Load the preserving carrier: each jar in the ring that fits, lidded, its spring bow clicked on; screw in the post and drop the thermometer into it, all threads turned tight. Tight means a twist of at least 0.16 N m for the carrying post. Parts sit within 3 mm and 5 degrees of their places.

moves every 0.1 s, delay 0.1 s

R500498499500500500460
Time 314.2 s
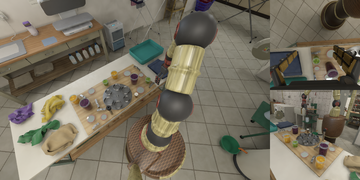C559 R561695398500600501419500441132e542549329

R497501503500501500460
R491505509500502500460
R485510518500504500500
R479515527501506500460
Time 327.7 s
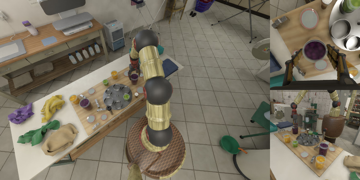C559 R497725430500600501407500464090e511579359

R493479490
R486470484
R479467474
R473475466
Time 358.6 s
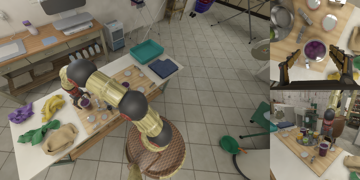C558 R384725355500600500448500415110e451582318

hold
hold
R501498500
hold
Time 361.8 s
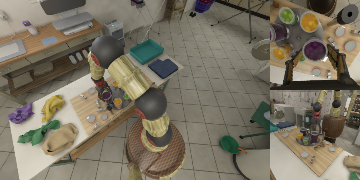C559 R432718369500600500448500415090e477564325

R502506500
R501505499
R501503499
R501501500
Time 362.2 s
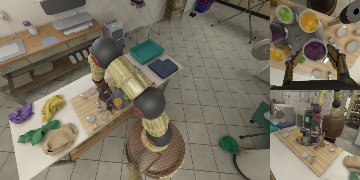C559 R432722369500600500448500415090e475567327

R501499500
hold
hold
R502499500500500500512
hold
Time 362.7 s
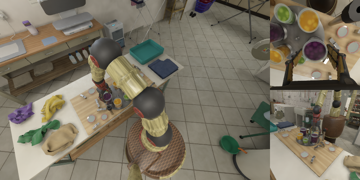C559 R432724369500600500448500415090e475568328

hold
hold
hold
hold
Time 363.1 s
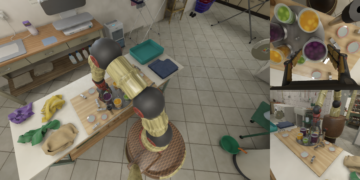C558 R432724370500600500448500415098e474568328

R501492499
R501480499
R501470497
R501466493500499500500
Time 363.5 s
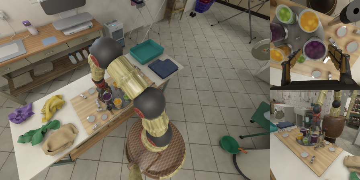C559 R432721369500600501448500415102e476565326

R499468483500498500480
R497475470500497500500
R495481459499496500500
R495482452499496500500
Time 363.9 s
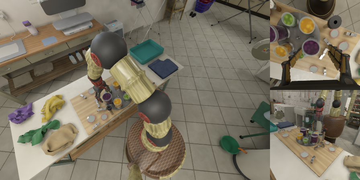C559 R431708362500600501450501413102e480557317

R495482449499496500500
R495483449499495500500
R495487455499495500500
R497494466499497500500
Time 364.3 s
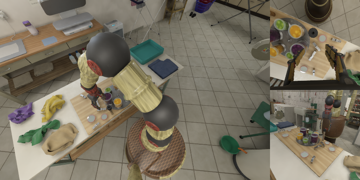C558 R428700339500600501457501410082e484549302

R499508478499498500500
R499523489
R500537495
R501547498
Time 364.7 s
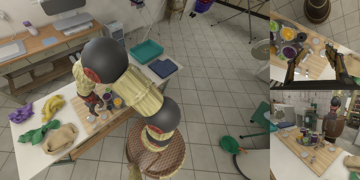C558 R426704331500600501460501409082e480550301

R502552499
R502552499
R503545499
R502535499
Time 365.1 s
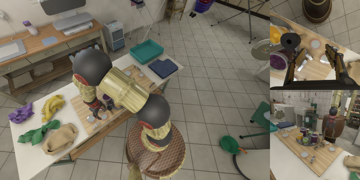C558 R426727330500600500460500409082e468564308

R502522500
R502508500
hold
hold
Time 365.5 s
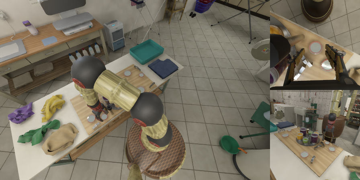C558 R427738330500600500460500409082e462572311

R501498500
R500501500
R499507499
R499511498
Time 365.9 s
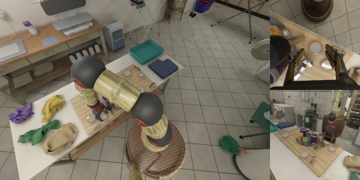C558 R426738330500600500460500409082e461572311

R499512499
R500510499
R502506499
R502503500500500500470
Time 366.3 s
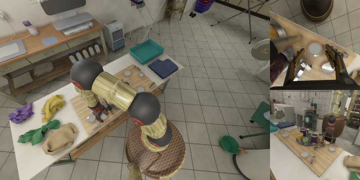C558 R426744329500600500460500409082e459576312

R501501500
R501500500
hold
hold
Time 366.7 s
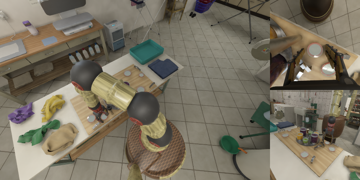C558 R426745329500600500460500409082e458578312

hold
hold
hold
hold
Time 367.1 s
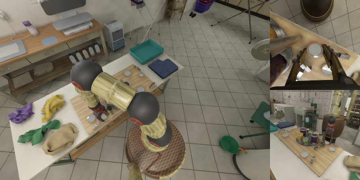C558 R426745329500600500460500409063e458578312

R501487500
R501475501
R501463506500502500500
R502456512500505500500
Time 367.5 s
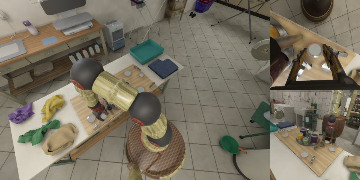C558 R426740329500600500460500409062e461574311

R502453521500508500500
R502455527500511500500
R502459531499512499500
R501464533500513499500
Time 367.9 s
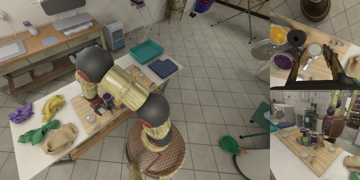C558 R426722338499600500450500414062e471561310

R502475535500514500500
R502486538501515500500
R503495542501516500500
R503498544501517500500
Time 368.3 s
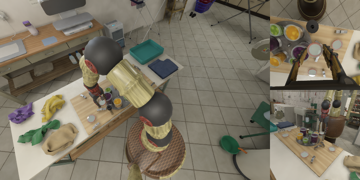C558 R426711353499600500433499426062e477558315

R503499545501518500500
R503498545501518500500
R503498545501518500500
R503498543501517500500
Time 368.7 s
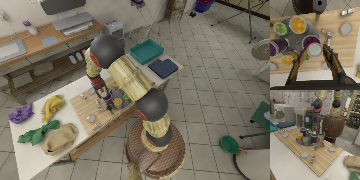C559 R428711372500600500415500447062e477562324

R503500539501515500500
R503505534501513500500
R502515525500510500500
R501523517501507501500
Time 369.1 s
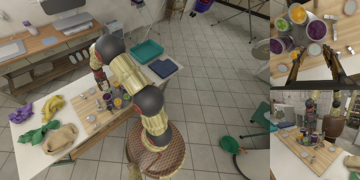C559 R428712389500600500405500468062e477568333

R502527511501505501500
R502523506501503500500
R502512502
R501502500
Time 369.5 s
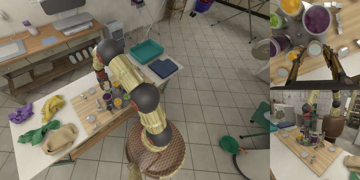C559 R429723395500600500403500476062e474577340

hold
hold
hold
hold
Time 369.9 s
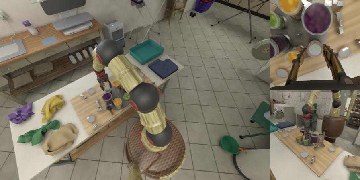C559 R429724395500600501403500476062e474577340

R501505500
R502510499
R502510499
R502505499500500501500
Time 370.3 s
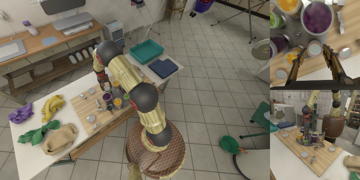C559 R429727395500600500403500476062e473579341

R502503499
R502503500
R501503500
R501501500
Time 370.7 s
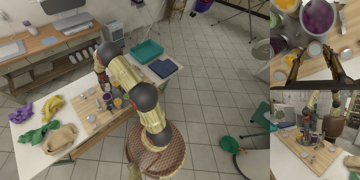C559 R429730395500600500403500476062e473581342

R501500499
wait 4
R502499500500500500512
hold
hold
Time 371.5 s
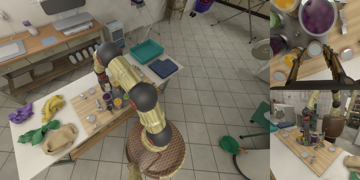C559 R429730395500600501403500476062e473581342

hold
hold
hold
R501498499
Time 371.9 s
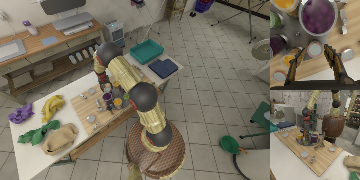C559 R429730395500600501403500476074e473581342

hold
R501493500
R500483500
R496477500500500500522
R491479501500499500500
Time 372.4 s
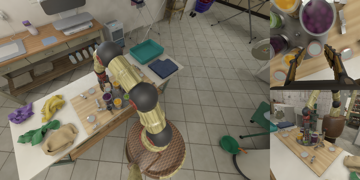C559 R429728395500600501403500476074e473579341

R481487501500498500500
R469496503500498500500
R459503504500497500500
R454507504500496500500
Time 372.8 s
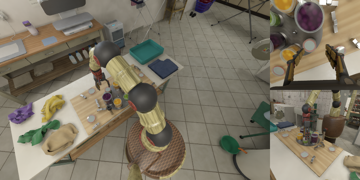C559 R419722396500600501403500474088e470579340

R454511504500496501500
R456517504500496501500
R458522503500496501500
R460524503500497501500
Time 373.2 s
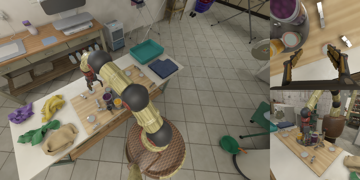C559 R400728398501600500405501468096e459592341

R465521503500497501500
R474516503
R485509501501499502500
R495502500
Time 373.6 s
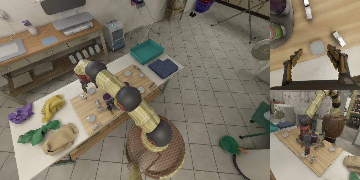C559 R384738399501600499407501464096e450609342

hold
hold
hold
hold
